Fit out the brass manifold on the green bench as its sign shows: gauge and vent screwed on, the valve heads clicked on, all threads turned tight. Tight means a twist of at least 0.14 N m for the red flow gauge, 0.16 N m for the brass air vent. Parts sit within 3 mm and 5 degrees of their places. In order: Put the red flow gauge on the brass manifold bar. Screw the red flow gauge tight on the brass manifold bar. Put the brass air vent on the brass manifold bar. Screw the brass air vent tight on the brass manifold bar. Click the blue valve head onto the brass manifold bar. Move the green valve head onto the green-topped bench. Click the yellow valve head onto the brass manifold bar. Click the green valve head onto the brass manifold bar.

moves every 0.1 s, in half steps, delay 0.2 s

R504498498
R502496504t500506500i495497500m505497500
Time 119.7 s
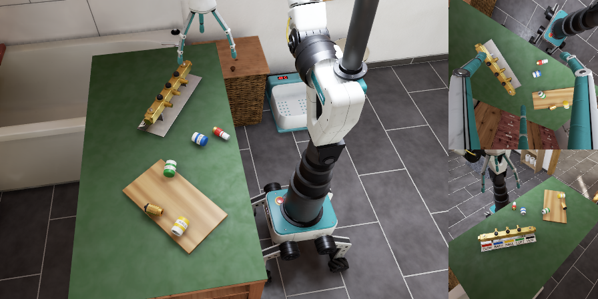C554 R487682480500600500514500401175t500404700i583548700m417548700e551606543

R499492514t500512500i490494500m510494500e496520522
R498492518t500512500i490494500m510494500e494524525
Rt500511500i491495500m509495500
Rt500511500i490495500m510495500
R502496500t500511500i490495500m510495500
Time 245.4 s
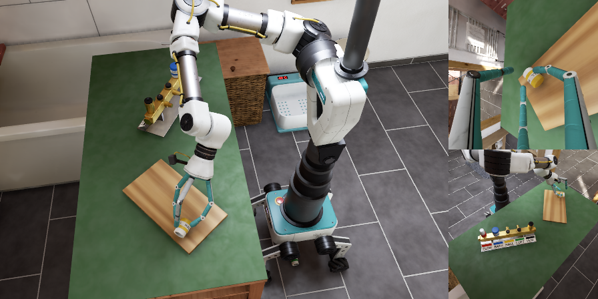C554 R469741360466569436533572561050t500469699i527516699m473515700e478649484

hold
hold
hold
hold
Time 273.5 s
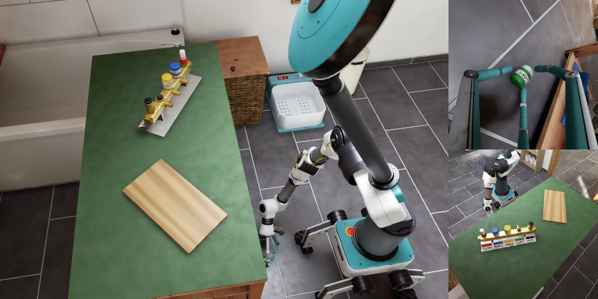C554 R552968406497569428412464469059t500464699i531518700m469518700e598839475

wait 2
Rt500503500i497499500m502498500
Rt500505500i496498500m504497500
Rt500505500i496498500m504497500
Rt500505500i496497500m505498500
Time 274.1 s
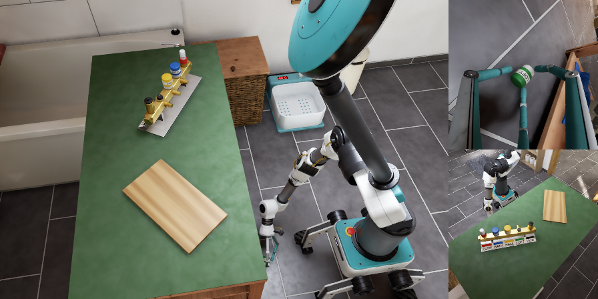C554 R552968406497570428412464469058t500465699i531518700m469518700e598840474

Rt500505500i496497500m505498500
Rt500505500i496497500m505498500
Rt500505500i495498500m504497500
Rt500501500i495498500m504497500
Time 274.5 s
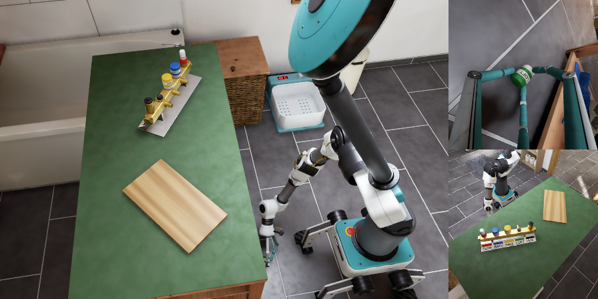C554 R552968406497570428412464469045t500472699i525514700m475515700e598840474

Rt500504499i495497499m505497499
Rt500512496i486491495m515491495
Rt500520494i477486491m524486491
Rt500521493i474485490m526483489
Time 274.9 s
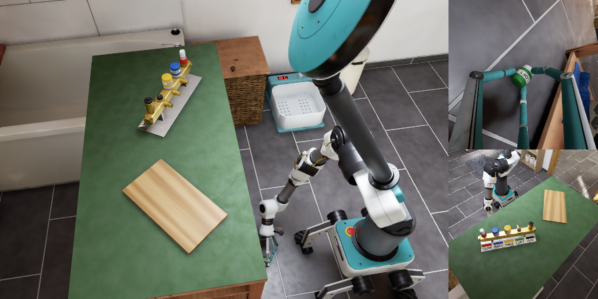C554 R552968406497570428412464469040t500474700i523513700m477513700e598840474

R500494500i475486491
R500482500t500519494m524482490
R502464500i476487491m524481490
R504430502
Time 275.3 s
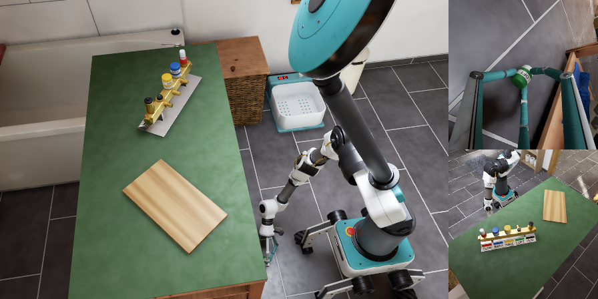C554 R552968406497570428412464469035t500477698i521512699m480514699e598840474

R509398505500498504500
R515372512501492512500
R520360518500482520500
R521358524501474528500
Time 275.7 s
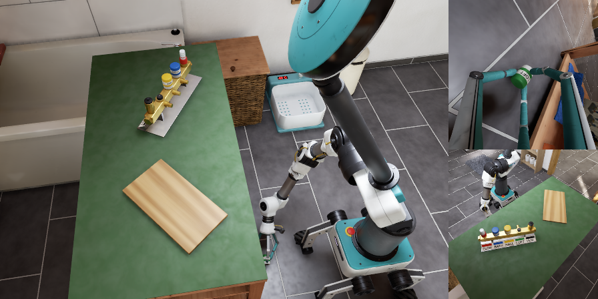C554 R553962406497570429412464469035t500477698i521512699m479514699e600835485

R519360528500468534500e515412601
R517366532500464538500m524480490e517412589
R516370537500460542500e519412580
R512374539503458544500e516410573
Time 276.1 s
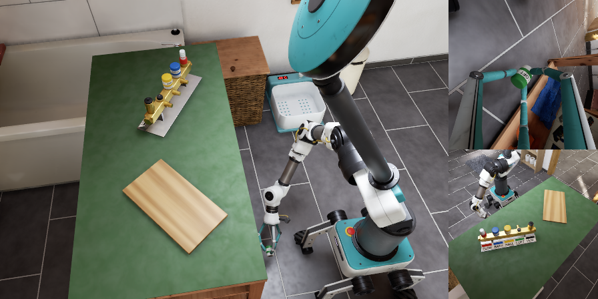C554 R556937410495571430423453458035t500477698i521512699m479514699e601819506

R514376539503458546500e515406567
R512378539503456546500e512404561
R512380539503456546500
R512380539505456546500
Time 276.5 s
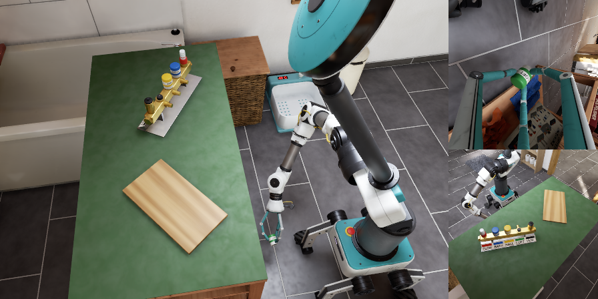C554 R558916417494571430448438442035t500476698i520512699m479513699e604804520

R512378537505458546500
R510374535505458546500
R507378529504460542500i477488491m524480489
R504404520503470532500
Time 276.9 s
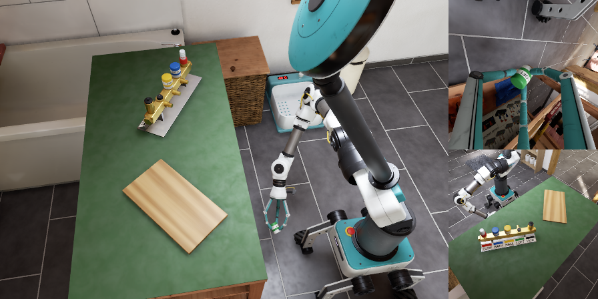C554 R560896424492571430482430431035t500476698i520512699m479513699e605785529

R503436510502480520500
R502460502499490512500e480456504
R496466496497494508500e476462503
R498472498499496508500e470460501
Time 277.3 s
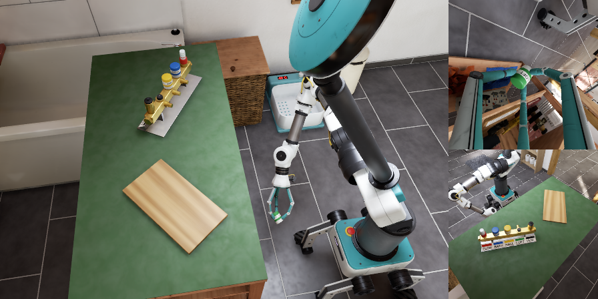C554 R561880428492571430509431428035t500476698i520512699m479513699e602766534

R502478502501494506500e468458499
R504480504503494506500e472462501
R507480505503494506500
R505476508503494506500
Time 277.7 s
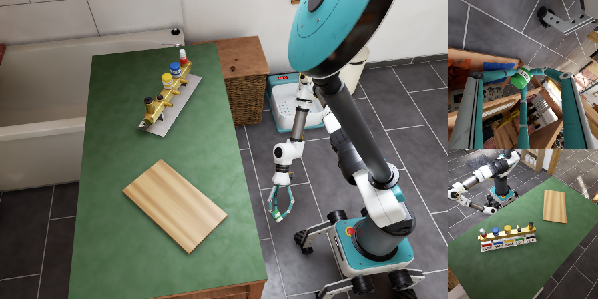C554 R560875428491570429514431429035t500476698i520512699m479513699e597758534

R507474507503496508500
R505474508503496508500t500519495i478487492m524480490
R505462506501494510500
R505442508501490512500
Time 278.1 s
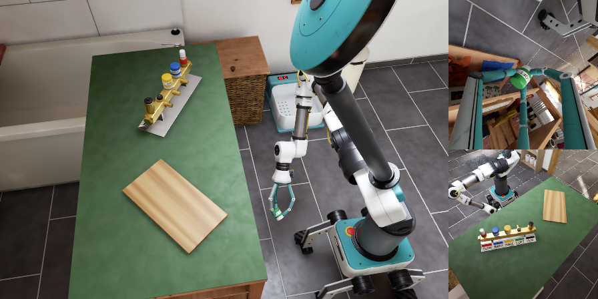C554 R561872429492571430519432429035t500476698i520512699m478513699e595753534

R505432506501488512500
R506440503501490510500
R504460500
R504478500t499520494i480487492m524481489
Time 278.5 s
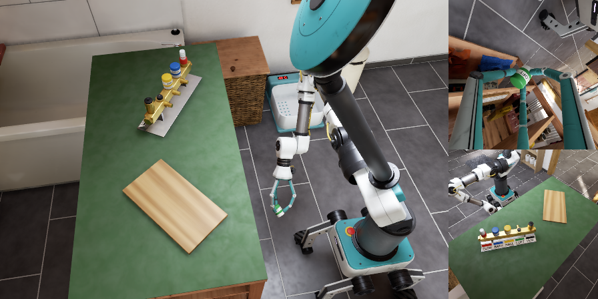C554 R561864430491571430526434429035t500475699i519511699m478512699e596745534

R504488500500498502500
hold
R502498500
hold
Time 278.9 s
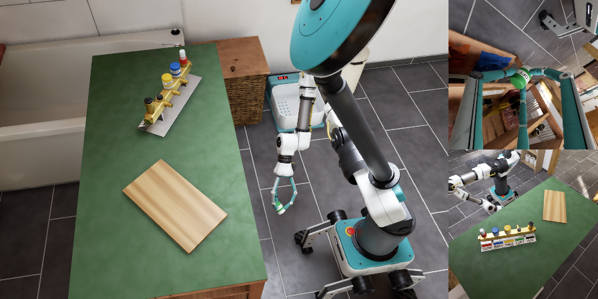C554 R561860430491571430530435430035t500475699i519511699m478512699e597740534

hold
R502496500
R502492500
R502482500e500486500
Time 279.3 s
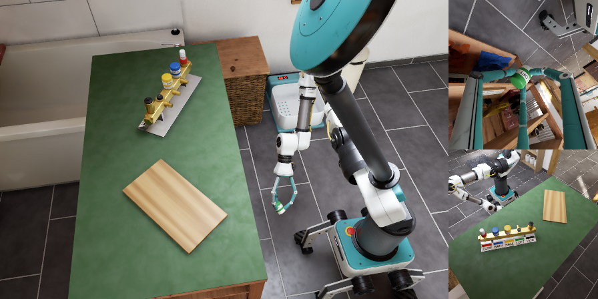C554 R561860430491571430530435430035t500475699i519511699m478512699e597740534

R502472498500500502500e504476502
R502460500e506468501
R502450500t499520494i481486492e506458501
R502442500500500502500e506448499
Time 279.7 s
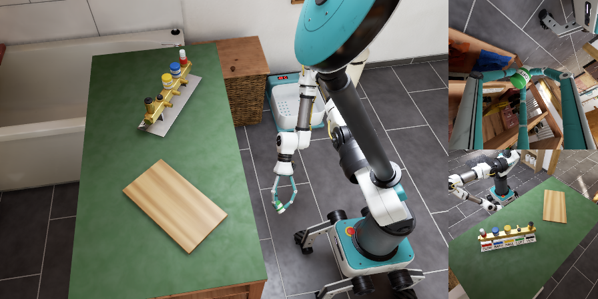C554 R561857430491571430531435430035t500475699i519511699m478512699e597738534

R502434500e508440499
R502440500e506446499
R502440500e506448499
R504444500e504450500
